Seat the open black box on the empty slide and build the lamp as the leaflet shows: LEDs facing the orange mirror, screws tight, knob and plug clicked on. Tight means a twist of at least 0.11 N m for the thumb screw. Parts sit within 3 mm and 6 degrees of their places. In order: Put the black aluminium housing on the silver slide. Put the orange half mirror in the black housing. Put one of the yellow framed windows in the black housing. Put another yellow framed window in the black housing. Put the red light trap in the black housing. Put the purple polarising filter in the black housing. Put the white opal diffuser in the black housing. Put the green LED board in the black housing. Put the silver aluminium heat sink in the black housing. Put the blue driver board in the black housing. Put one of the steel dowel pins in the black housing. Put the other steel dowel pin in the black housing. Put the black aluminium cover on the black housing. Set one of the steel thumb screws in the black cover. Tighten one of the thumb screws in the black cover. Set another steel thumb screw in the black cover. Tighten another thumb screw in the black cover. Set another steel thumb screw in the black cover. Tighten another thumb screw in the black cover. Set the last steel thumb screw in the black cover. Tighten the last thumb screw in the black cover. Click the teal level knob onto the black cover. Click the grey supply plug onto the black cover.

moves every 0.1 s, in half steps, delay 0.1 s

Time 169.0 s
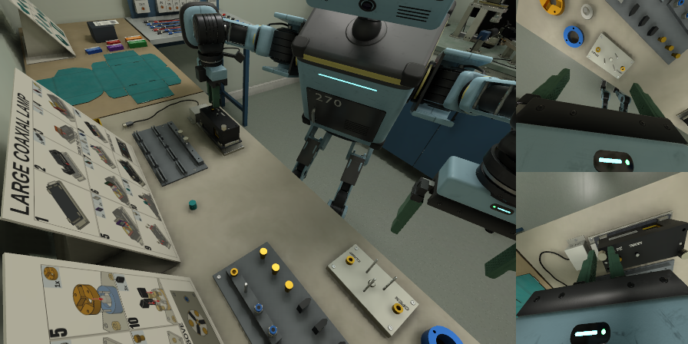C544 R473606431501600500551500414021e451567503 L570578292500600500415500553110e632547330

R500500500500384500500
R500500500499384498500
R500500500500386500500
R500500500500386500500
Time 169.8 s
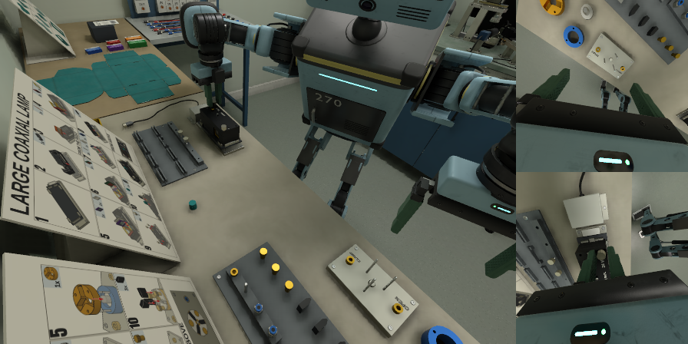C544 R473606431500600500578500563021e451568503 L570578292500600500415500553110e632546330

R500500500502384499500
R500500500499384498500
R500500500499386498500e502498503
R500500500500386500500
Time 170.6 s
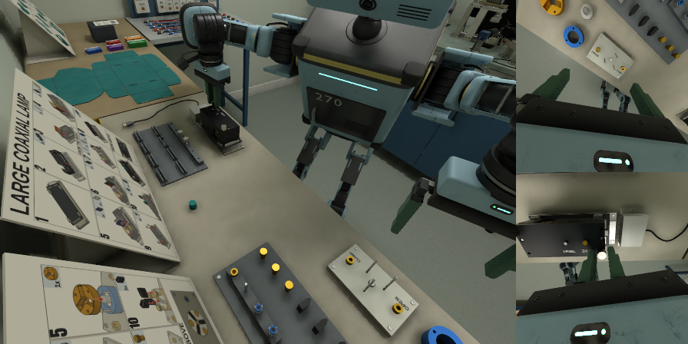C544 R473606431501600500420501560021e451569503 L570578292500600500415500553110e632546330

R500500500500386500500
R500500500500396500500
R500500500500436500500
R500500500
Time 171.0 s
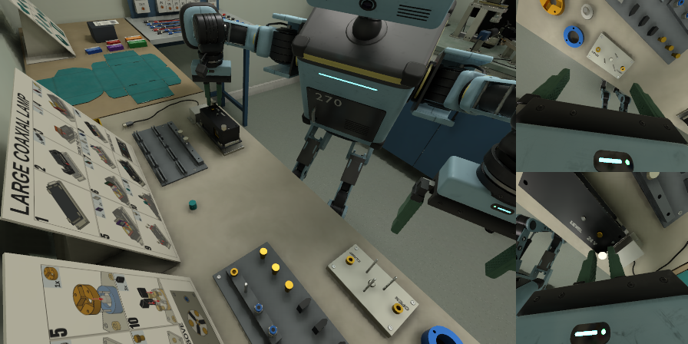C544 R473606431501600500400501493021e451569503 L570578292500600500415500553110e632546330

hold
hold
R500500500500548500479
R500500500500594500500
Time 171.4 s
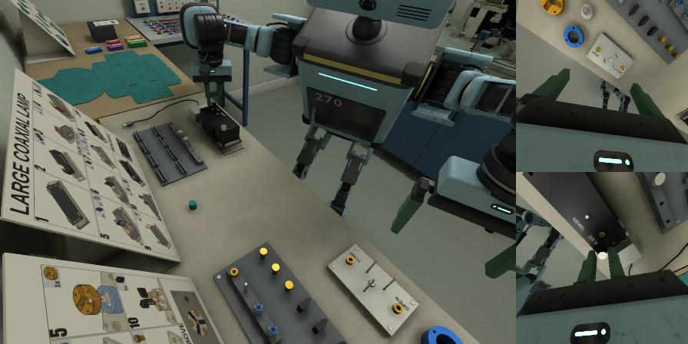C544 R473606431501600500401501487021e451569503 L570578292500600500415500553110e632546330

R500500500500612500500e503496501
R500500500500614500500
R500500500500616500500
R501500502500616500500
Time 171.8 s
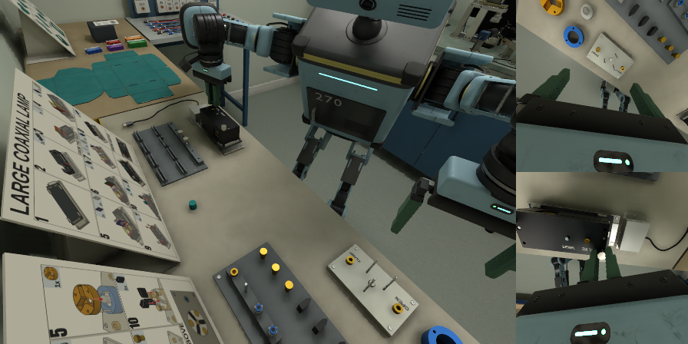C544 R473606431501600500424501565013e451568503 L570578292500600500415500553110e632546330

R501500502500614500500
R501500502500614500500e501494502 Le498500501
R501500502500616500500
R501500502500616500500
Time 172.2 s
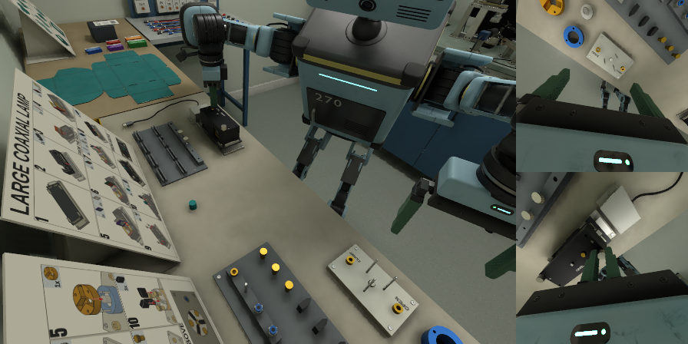C544 R473606430501600500488500599013e451568503 L570578292500600500415500553110e632546331

R501500502502614499500
R501500502502614499500
R501500502500614500500
R501500502500614500500e503496501
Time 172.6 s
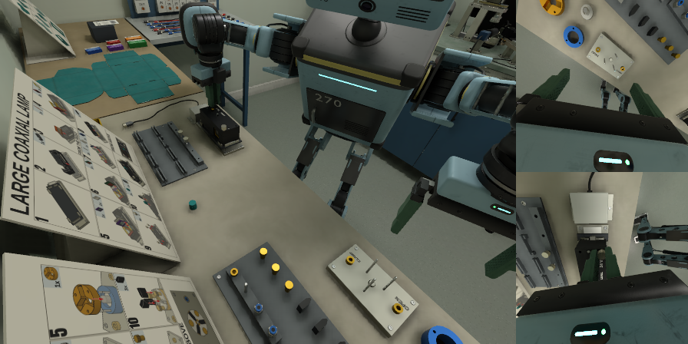C544 R473606430501600500575499567013e451568503 L570578292500600500415500553110e632546331

R501500502500616500500
R501500502500616500500
R501500502502614499500
R501500502502614499500
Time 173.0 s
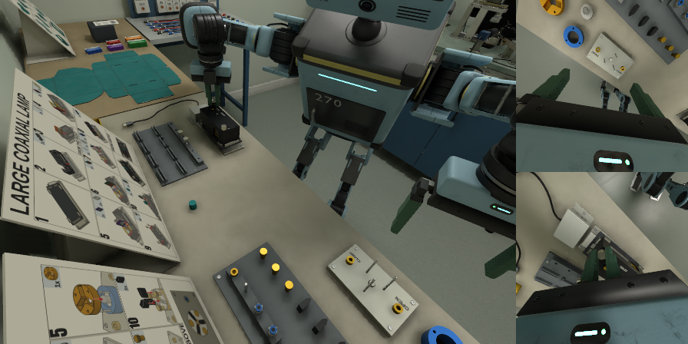C544 R473606430501600499600499498013e451568503 L570578292500600500415500553110e632546331

R502500503500614500500e501494502 Le500502500
R502500503501614502500
R501500502502616499500
R501500502502616499500
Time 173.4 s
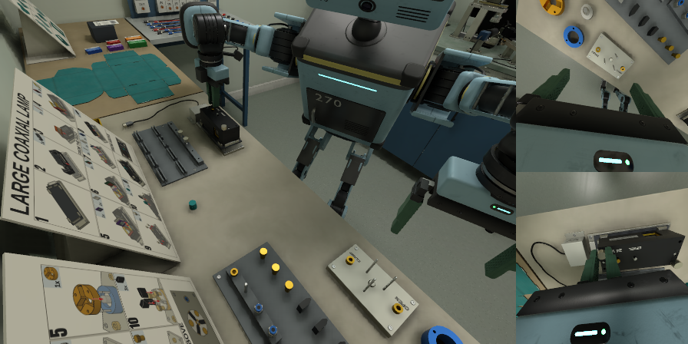C544 R473606430500600499556499417013e451567504 L570578292500600500415500553110e632546331

R501500502502614499500
R503500501500614500500
R503500501500614500500e502496503
R503500501502614499500
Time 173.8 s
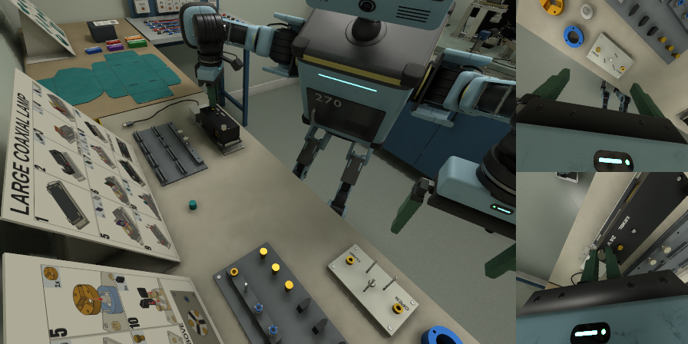C544 R473606431501600499474500403013e451568503 L570578292500600500415500553110e632546331

R503500501502612499510
R503500501502548499508
R500498500500456500500
R498500501500400500500
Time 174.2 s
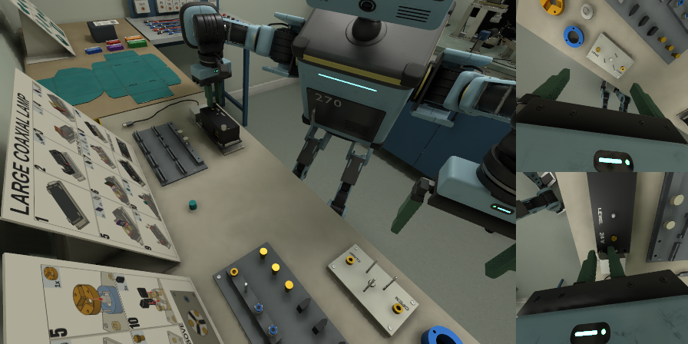C544 R473606431501600500431501428021e451567503 L570578292500600500415500553110e632546331

R500500500500386500500e502496499
R500500500500384500500
R500498500500384500500
R500500500500386500500
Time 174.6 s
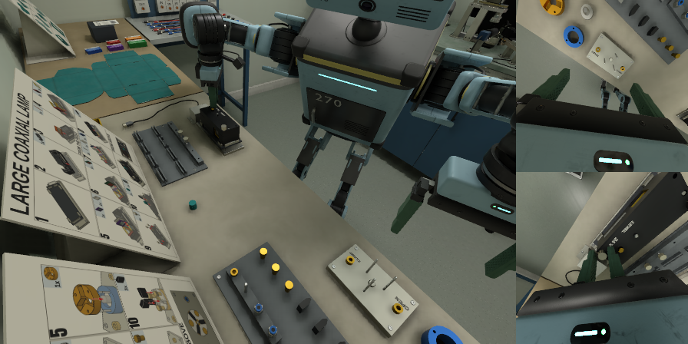C544 R473606431501600500508500400021e451567503 L570578292500600500415500553110e632546331

R500500500499386498500
R500500500499384498500
R500500500500384500500e502496503
R500500500500386500500
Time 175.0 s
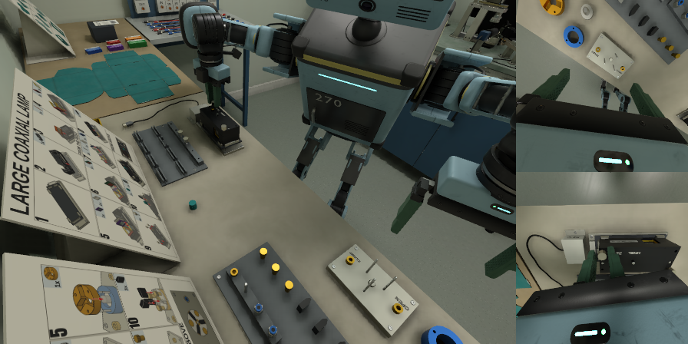C544 R473606431501600500580499441021e451568503 L570578292500600500415500553110e632546331

R500500500500386500500
R500502500500386500500
R500500500499384498500
R500500500499384498500
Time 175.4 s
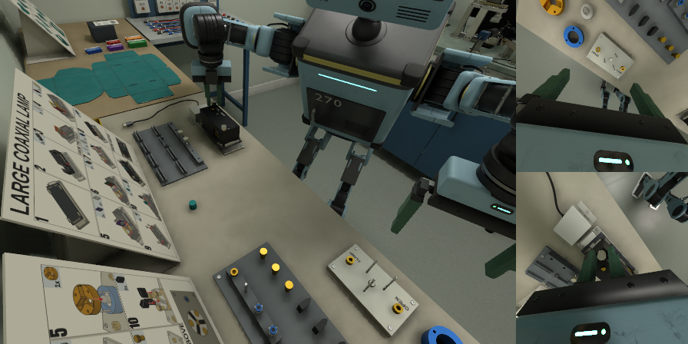C544 R473606431501600500598499521021e451568503 L570578292500600500415500553110e632546331

R500500500500386500500
R500500500500386500500e503496501
R500500500500384500500
R500500500500386500500
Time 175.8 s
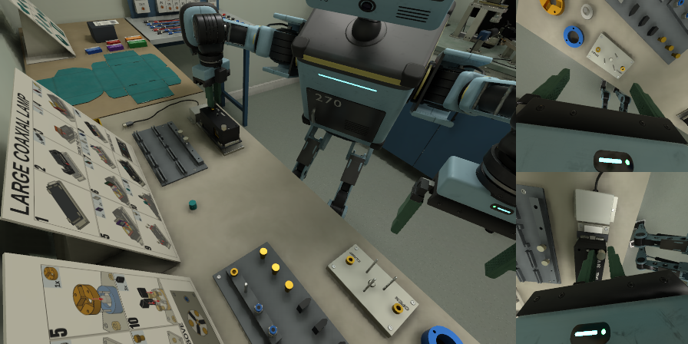C544 R473606431501600500548499588021e451568503 L570578292500600500415500553110e632547331

R500500500500386500500
R500500500499384498500
R500500500500384500500
R500500500500386500500e501498502
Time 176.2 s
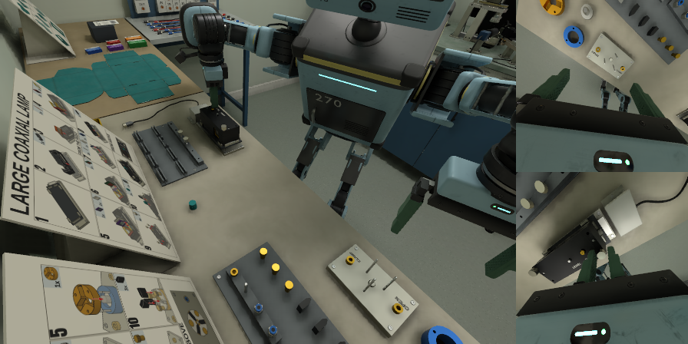C544 R473606431501600500465501594021e451569503 L570578292500600500415500553110e632547331

R500500500502386499500
R500500500502386499500
R500500500500384500500
R500500500500384500500
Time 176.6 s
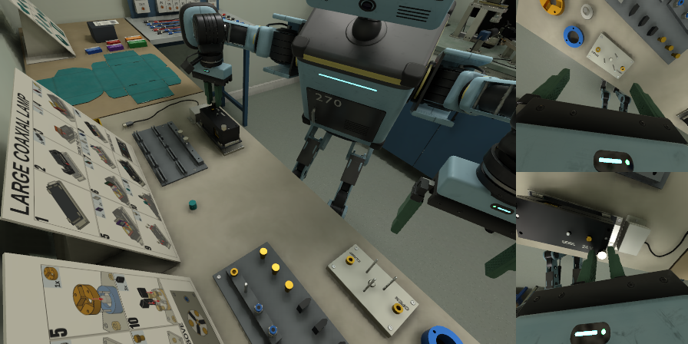C544 R473606431501600500406501535021e451569503 L570578292500600500415500553110e632546331

R500500500500428500479
R500500500500518500500e501492502 Le500502500
R500500500500586500500
R500500500500612500500
